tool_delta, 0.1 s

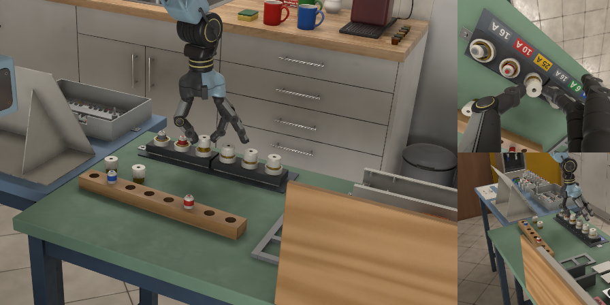R -27 658 1496, 7 100 2, 99 -8 14, 27, tips 0 -26 175, 30 99 175, 0 25 177, -30 99 175. Camera 742, 2 43 90, 100 -5 0

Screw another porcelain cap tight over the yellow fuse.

R502500499500496548485t500510497i500500500m500484494r500500500
